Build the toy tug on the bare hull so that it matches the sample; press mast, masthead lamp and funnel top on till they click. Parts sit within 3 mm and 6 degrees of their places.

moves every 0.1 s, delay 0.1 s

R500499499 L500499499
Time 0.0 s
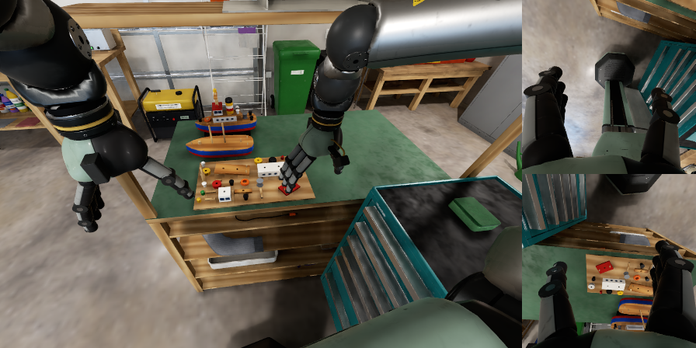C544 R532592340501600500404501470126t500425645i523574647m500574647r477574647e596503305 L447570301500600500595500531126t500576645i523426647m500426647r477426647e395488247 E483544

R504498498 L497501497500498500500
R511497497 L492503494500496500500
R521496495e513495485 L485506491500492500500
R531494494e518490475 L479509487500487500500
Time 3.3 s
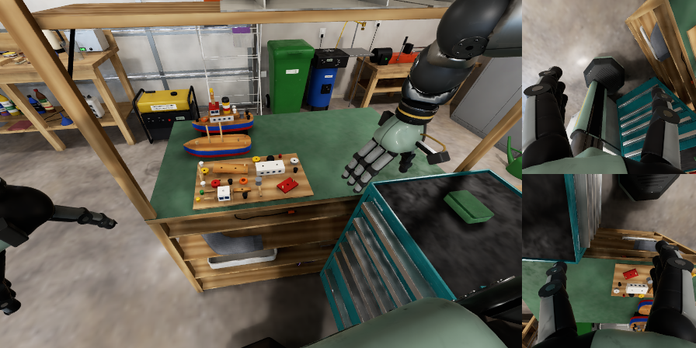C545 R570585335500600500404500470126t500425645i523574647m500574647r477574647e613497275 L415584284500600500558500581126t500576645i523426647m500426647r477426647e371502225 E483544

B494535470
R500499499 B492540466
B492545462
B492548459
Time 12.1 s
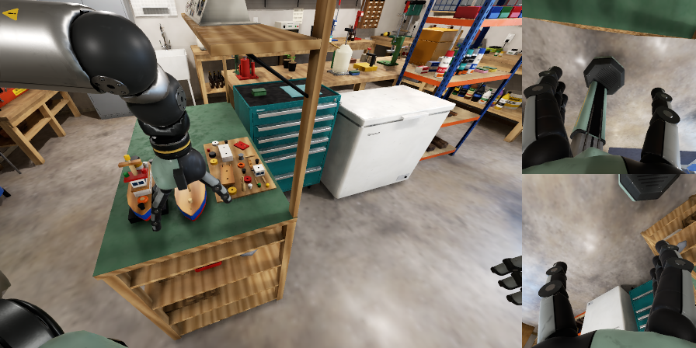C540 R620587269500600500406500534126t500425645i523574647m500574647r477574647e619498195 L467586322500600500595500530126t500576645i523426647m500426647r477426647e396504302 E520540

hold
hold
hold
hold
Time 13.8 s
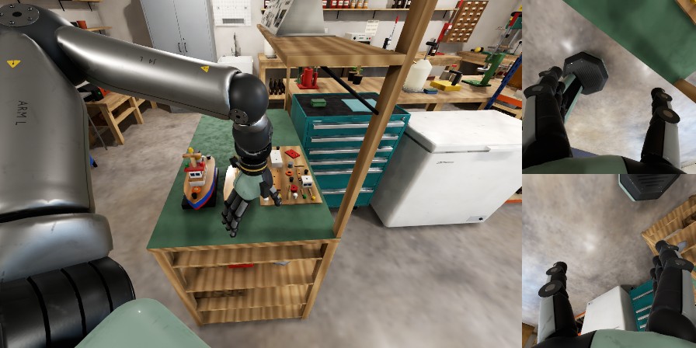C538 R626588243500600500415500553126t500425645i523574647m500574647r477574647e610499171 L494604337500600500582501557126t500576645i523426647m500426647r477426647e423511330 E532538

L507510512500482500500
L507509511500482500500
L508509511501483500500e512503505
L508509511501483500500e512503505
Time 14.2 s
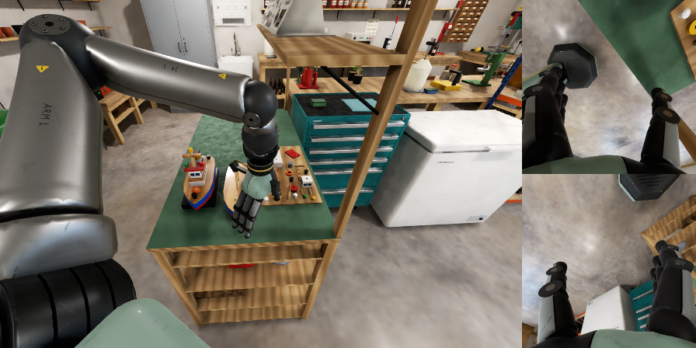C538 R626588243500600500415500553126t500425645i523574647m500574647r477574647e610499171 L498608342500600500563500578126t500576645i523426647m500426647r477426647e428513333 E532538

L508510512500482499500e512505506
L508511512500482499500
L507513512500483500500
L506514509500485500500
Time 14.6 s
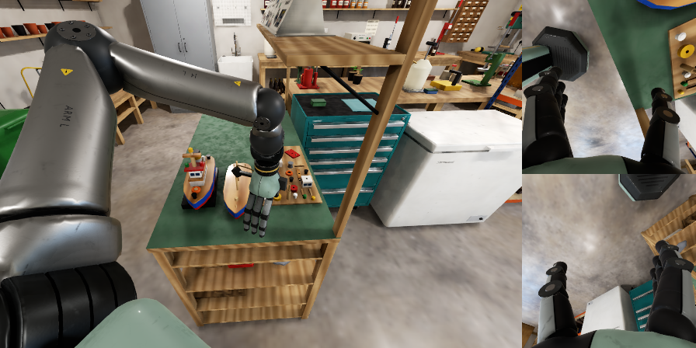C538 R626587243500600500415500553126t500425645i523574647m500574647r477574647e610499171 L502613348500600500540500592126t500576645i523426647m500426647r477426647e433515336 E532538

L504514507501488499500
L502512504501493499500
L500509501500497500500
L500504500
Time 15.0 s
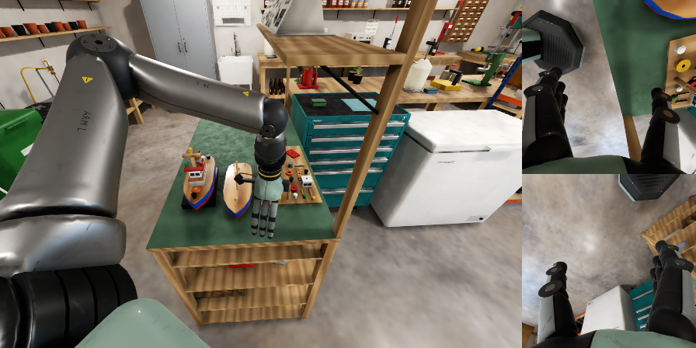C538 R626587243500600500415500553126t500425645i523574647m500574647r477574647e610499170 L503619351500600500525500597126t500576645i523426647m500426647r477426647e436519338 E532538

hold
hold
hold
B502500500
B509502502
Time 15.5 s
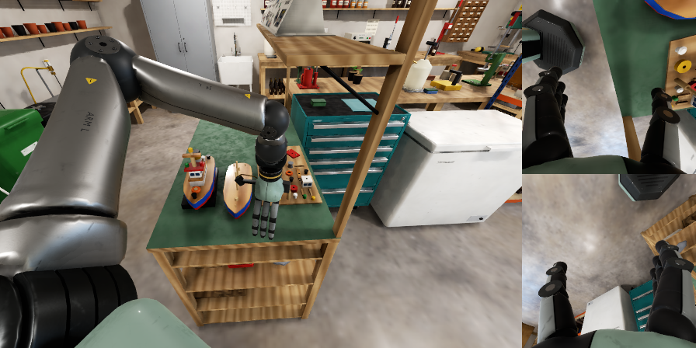C538 R626587243500600500415500553126t500425645i523574647m500574647r477574647e610499171 L504620351500600500525500597126t500576645i523426647m500426647r477426647e437520339 E532538

L499500500 B520504505
B530506507
B538508509
B545510511
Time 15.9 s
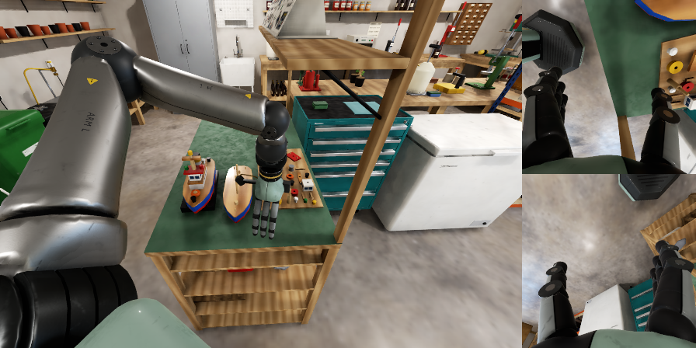C538 R627587244500600500415500553126t500425645i523574647m500574647r477574647e611499173 L504620352500600501525499597126t500576645i523426647m500426647r477426647e438520341 E532538

B550511512
B553512512
B554512513
B553511513
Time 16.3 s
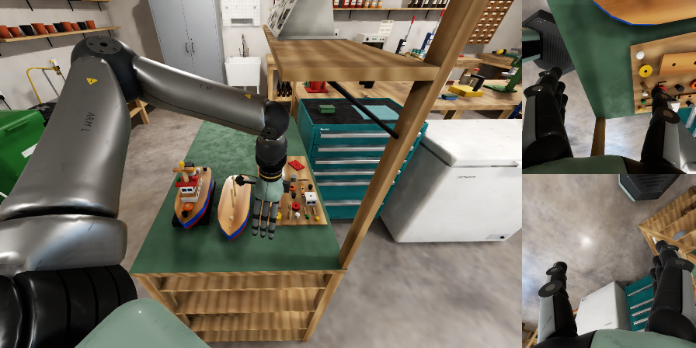C538 R627588243500600500415500553126t500425645i523574647m500574647r477574647e610499171 L504620351500600500525500597126t500576645i523426647m500426647r477426647e437520339 E532538

B549510512
B544510510
B537508508
B529506507
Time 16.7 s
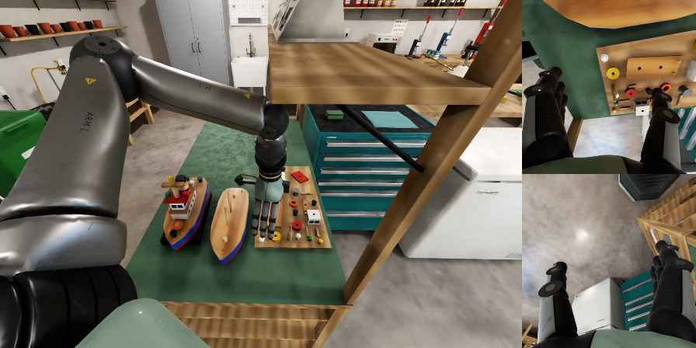C539 R626588243500600500415500553126t500425645i523574647m500574647r477574647e609499169 L503620351500600500525500597126t500576645i523426647m500426647r477426647e436519338 E532538

B520504505
B509502502
hold
hold
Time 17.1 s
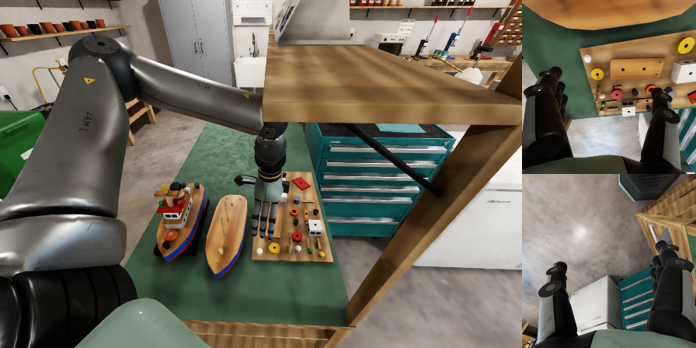C539 R626587242500600500415500553126t500425645i523574647m500574647r477574647e610499169 L503620350500600500525500597126t500576645i523426647m500426647r477426647e436519337 E532538

hold
hold
hold
hold
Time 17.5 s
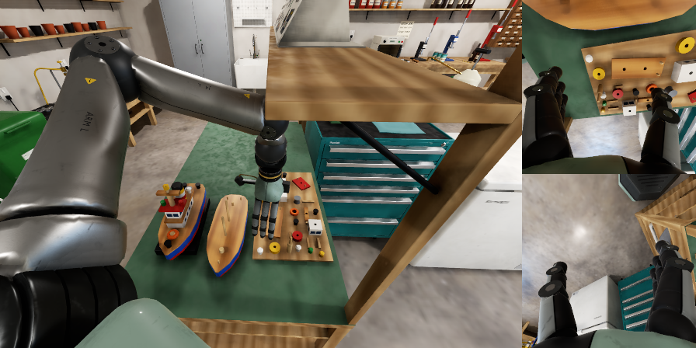C538 R626587243500600500415500553126t500425645i523574647m500574647r477574647e610499171 L504620351500600500525500597126t500576645i523426647m500426647r477426647e437520339 E532538

hold
hold
E500503
E501517
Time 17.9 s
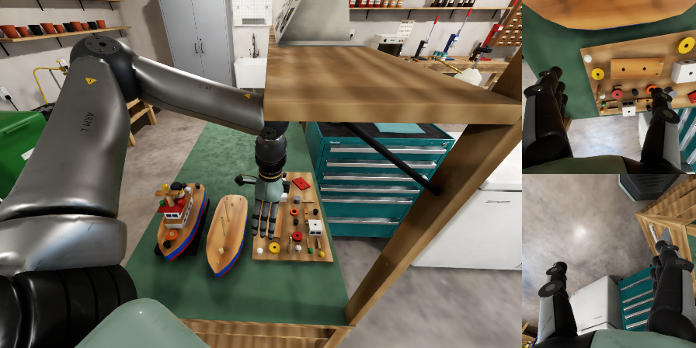C538 R626587243500600500415500553126t500425645i523574647m500574647r477574647e610499170 L503620351500600500525500597126t500576645i523426647m500426647r477426647e437520339 E532538

E503535
E504542
E504532
R499499499
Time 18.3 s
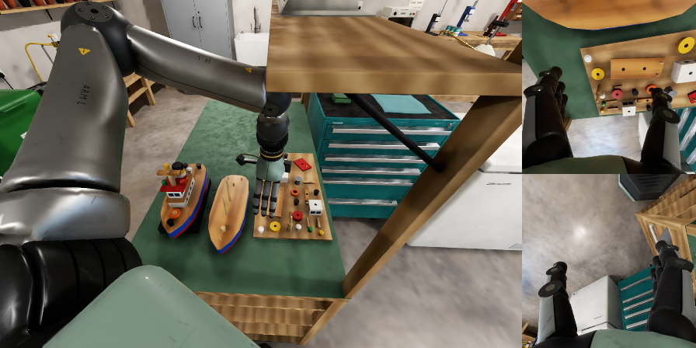C545 R627585243500600500416500554126t500425645i523574647m500574647r477574647e610496171 L505618352500600500526500597126t500576645i523426647m500426647r477426647e438517340 E532545

hold
hold
hold
hold
hold
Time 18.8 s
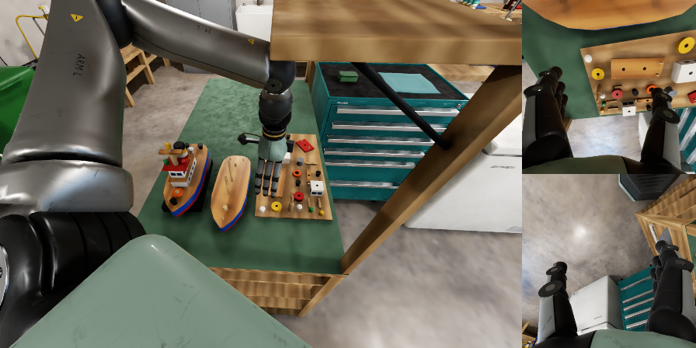C548 R627584243500600500416500554126t500425645i523574647m500574647r477574647e609495170 L506616353500600500527500596126t500576645i523426647m500426647r477426647e439516342 E533548

L500499503500497500500t500498500i500502500m500502500r500502500
L501498508500493499500t500495500i500505500m500505500r500505500
L503499514500489498500t500492500i500508500m500508500r500508500
L504500519500485498500t500490500i500510500m500510500r500510500
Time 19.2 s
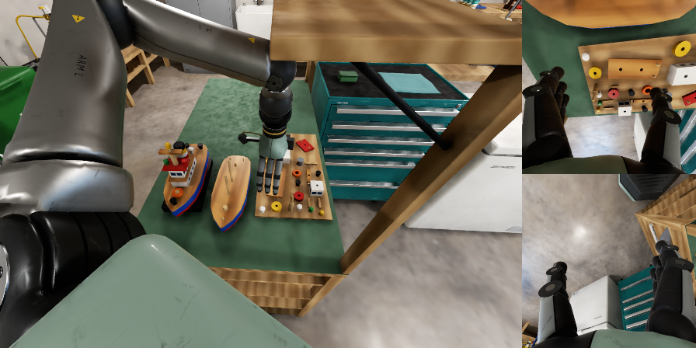C548 R627584243500600500416500554126t500425645i523574647m500574647r477574647e609495171 L507616357501600500517500599122t500571645i523431647m500431647r477431647e439517342 E533548

L504501521500483498500t500490500i500510500m500510500r500510500
L504502522500482498500t500491500i500511500m500511500r500511500
L504503522500482498500t500493500i500511500m500511500r500511500
L504503522500482498500t500494500i500511500m500511500r500511500
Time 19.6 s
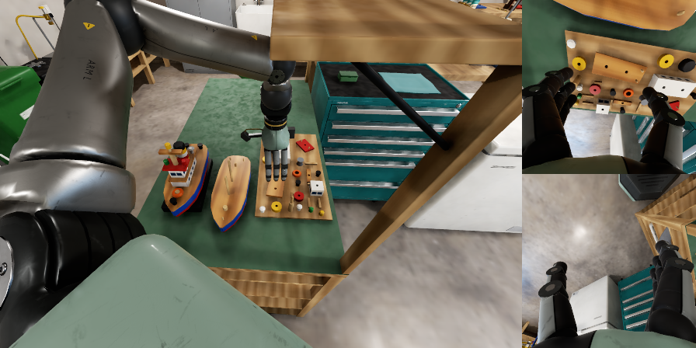C548 R627584243500600500416500554126t500425645i523574647m500574647r477574647e609495170 L509617366504600500490500600098t500560646i523445647m500445647r477445647e441520344 E533548

L504503522501483497500t500494500i500511500m500511500r500511500
L505503521501483497500t500493500i500510500m500510500r500510500
L505504522501482498500t500492499i500504500m500504500r500504500e510505503
L505504522501482498500t500491499i500504500m500504500r500504500e512505503
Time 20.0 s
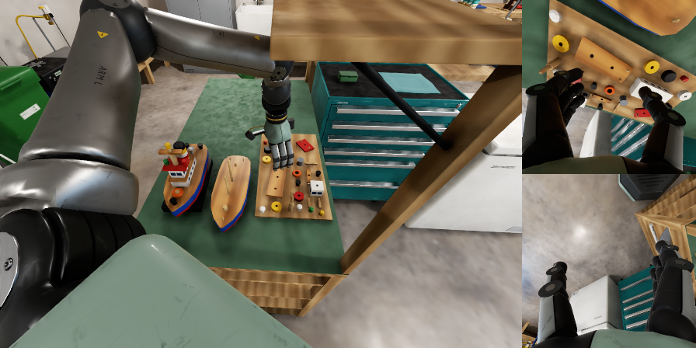C548 R627584242500600500416500554126t500425645i523574647m500574647r477574647e609495170 L511619376507600502464500593080t500553646i523456647m500456647r477456647e443523345 E533548

L505504521502482498500t500490500e510507503
L504504521502483498500t500495500i500505499m500505499r500505499e510507503
L504504522501483498500t500501500i500501500m500501500r500501500
L505505522501482498500t500499500
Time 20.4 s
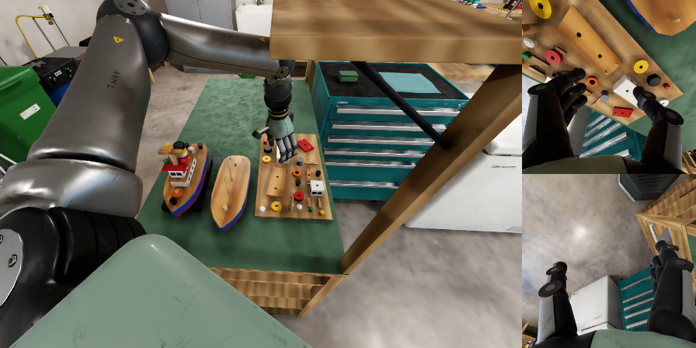C548 R627583242500600500416500554126t500425645i523574647m500574647r477574647e609495170 L513621385508600506443500582070t500546645i523459646m500459646r477459646e446525346 E533548

L505506521502482498500i500500501m500500501r500500501
L505505521502482498500t500487499i500507500m500507500r500507500
L505505521502482498500t500499500i500500499m500500499r500500499
L505506521502483499500t500499500i500499500m500499500r500499500
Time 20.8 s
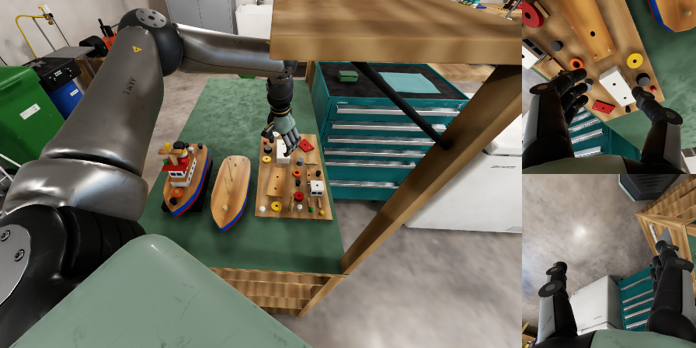C548 R627583242500600500416500554126t500425645i523574647m500574647r477574647e609495170 L516623395509599510422501563063t500542645i523461647m500461647r477461647e451529347 E533548

L505507522502483499500i500496500m500496500r500496500
L505507521503482499500
L505507521503482499500
L505508521502482499500
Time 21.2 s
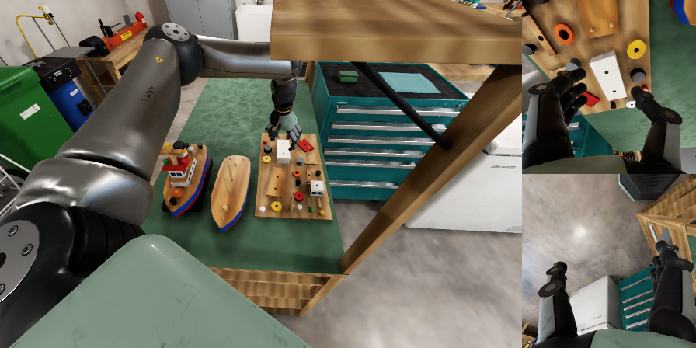C548 R627583242500600500416500554126t500425645i523574647m500574647r477574647e609495170 L518627405506599515408500540067t500543645i523458647m500458647r477458647e458534348 E533548

L505510521502483499500
L505512520503484499500
L504512518503485500500
L503512514502488500500
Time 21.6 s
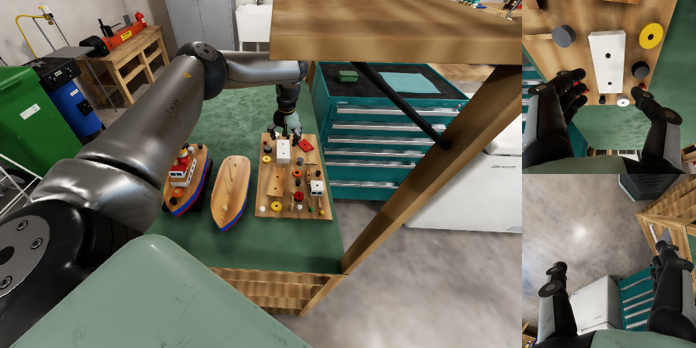C548 R627583242500600500416500554126t500425645i523574647m500574647r477574647e609495170 L521632416502598519401500512067t500543645i523458647m500458647r477458647e472542347 E533548

L501510508501493500500
L500508503501496500500
L499504501
hold
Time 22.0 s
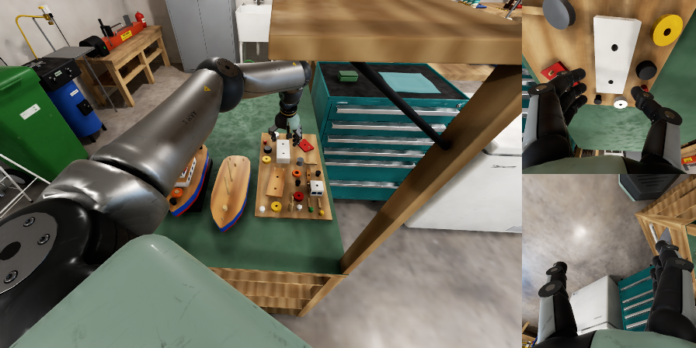C548 R627584242500600500416500554126t500425645i523574647m500574647r477574647e609495170 L521636419501598520400500505067t500543645i523458647m500458647r477458647e477546346 E533548

hold
hold
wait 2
L498499498
hold
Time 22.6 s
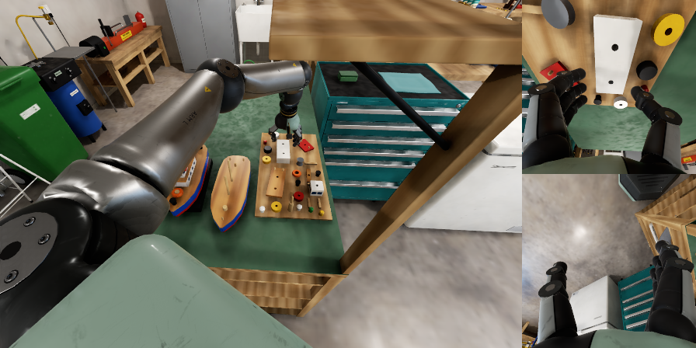C548 R627584242500600500416500554126t500425645i523574647m500574647r477574647e609495170 L521636419501598521400500505067t500543645i523458647m500458647r477458647e477547346 E533548

hold
hold
L498502499
L497506499
L497509499500500499500
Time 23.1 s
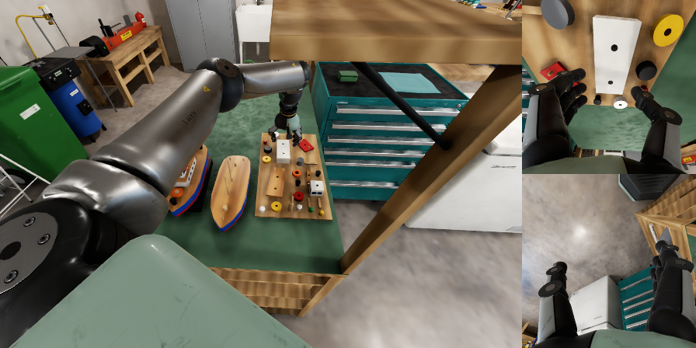C548 R627583242500600500416500554126t500425645i523574647m500574647r477574647e609495170 L521636419501598521400500505067t500543645i523458647m500458647r477458647e477547347 E533548

L498510499
L498510498
L498509498
L499506499
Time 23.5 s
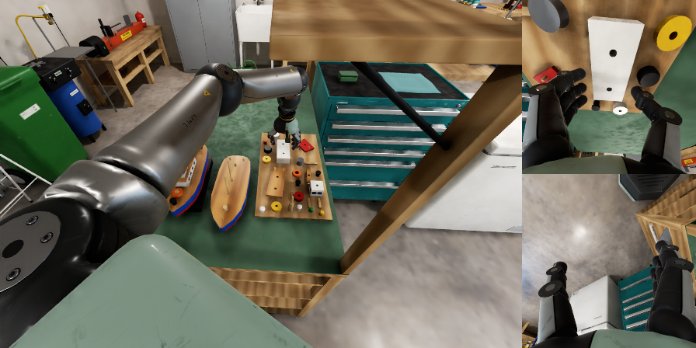C548 R627583242500600500416500554126t500425645i523574647m500574647r477574647e609495170 L521641419501598521400500505067t500543645i523458647m500458647r477458647e476549347 E533548

L499503499
hold
hold
L499500499
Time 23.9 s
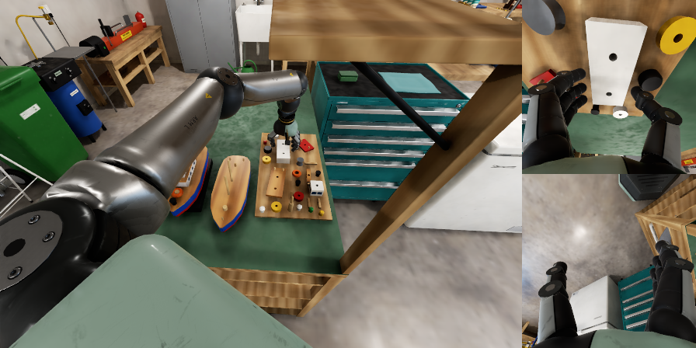C548 R627584242500600500416500554126t500425645i523574647m500574647r477574647e609495170 L521643419501598521400500505067t500543645i523458647m500458647r477458647e476551347 E533548

hold
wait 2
Lt500497500i500503500m500503500r500503500
Lt500495500i500505500m500505500r500505500
hold
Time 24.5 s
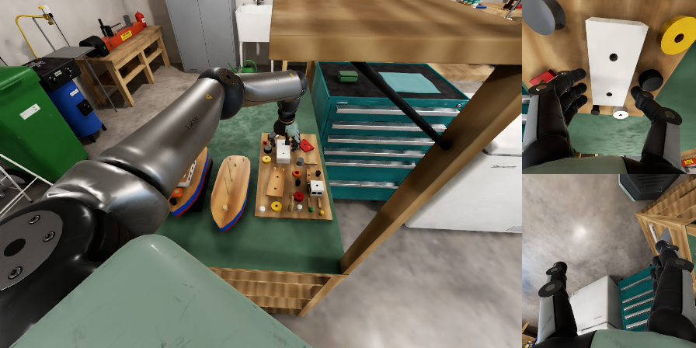C548 R627583242500600500416500554126t500425645i523574647m500574647r477574647e609495170 L521643419501598521400500505065t500542645i523459647m500459647r477459647e477551347 E533548

Lt500495500i500505500m500505500r500505500
Lt500495500i500505500m500505500r500505500
Lt500495500i500505500m500505500r500505500
Lt500495500i500505500m500505500r500505500
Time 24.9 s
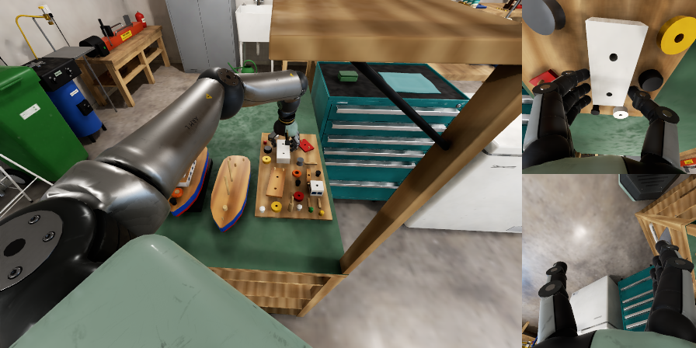C548 R627583242500600500416500554126t500425645i523574647m500574647r477574647e609495170 L521643419501598521400500505053t500536645i523466647m500466647r477466647e477551347 E533548

Lt500500499i500505500m500505500r500505500
Lt500496499i500502500m500502500r500502500
Lt500489498i500504499m500504499r500504499
Lt500481496i500506499m500506499r500506499
Lt500480495i500508498m500508498r500508498
L498495498t500481495i500510498m500510498r500510498
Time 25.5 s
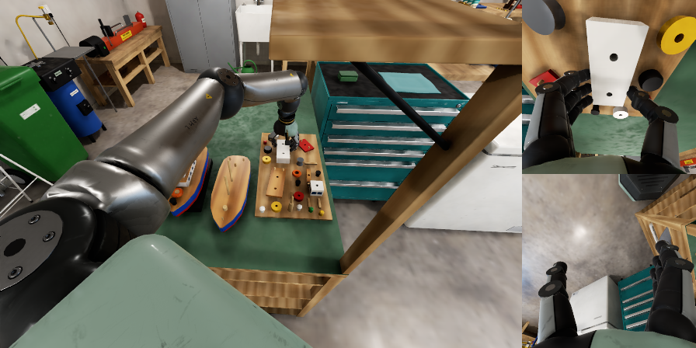C548 R627583242500600500416500554126t500425645i523574647m500574647r477574647e609495170 L521643419501598521400500505050t500535645i523468647m500468647r477468647e477551347 E533548

L496488496
L490480490e481480504
L481474481
L473471473
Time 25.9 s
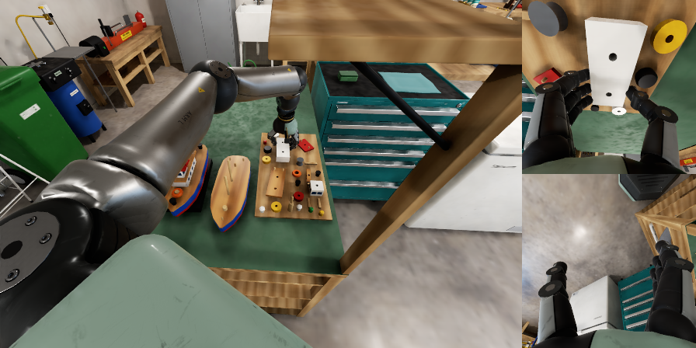C548 R627584242500600500416500554126t500425645i523574647m500574647r477574647e609495170 L519639417501598521400500505049t500534645i523468647m500468647r477468647e471546348 E533548

L471471470500501500500
L470472469
L471473469
L470473469e461483493
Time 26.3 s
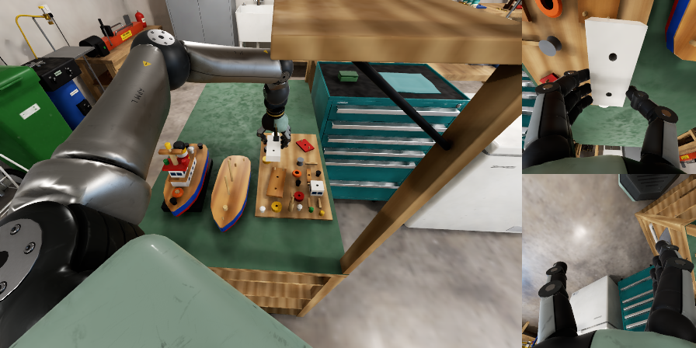C548 R627583242500600500416500554126t500425645i523574647m500574647r477574647e609495170 L508627404502598522400501506049t500534645i523468647m500468647r477468647e449535349 E533548

L470474469
L469474468499501501500
L469474467e465483486
L468475467e466483484
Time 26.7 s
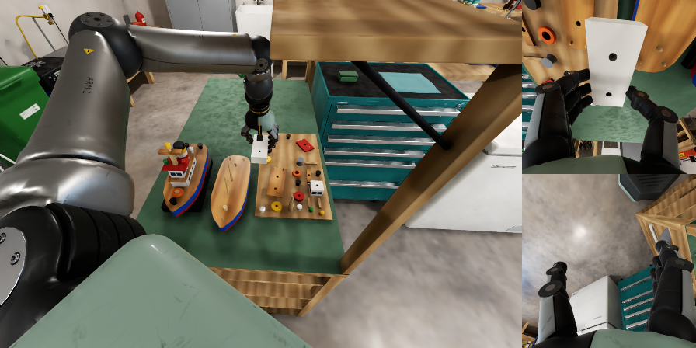C548 R627583242500600500416500554126t500425645i523574647m500574647r477574647e609495170 L494615389502598522400500507049t500534645i523468647m500468647r477468647e426527343 E533548

L469476467e467487483
L469478467e468490482
L468479467e467495481
L470484469499501501500e470500483
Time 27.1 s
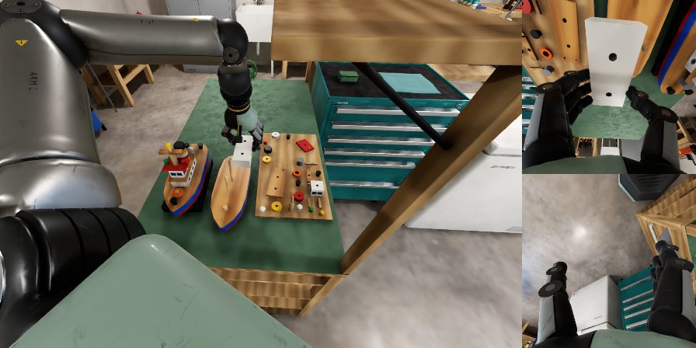C548 R627584243500600500416500554126t500425645i523574647m500574647r477574647e609495170 L482606376502598522400501507049t500534645i523468647m500468647r477468647e414523337 E533548

L475491474e477502486
L483498483e486500490
L491503491
L496503496
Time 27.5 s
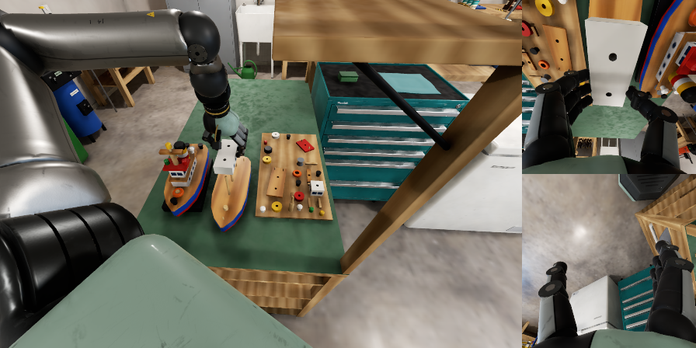C548 R627583243500600500416500554126t500425645i523574647m500574647r477574647e610495171 L472602365502598521400500508049t500534645i523468647m500468647r477468647e403524330 E533548

hold
hold
L500499498
hold
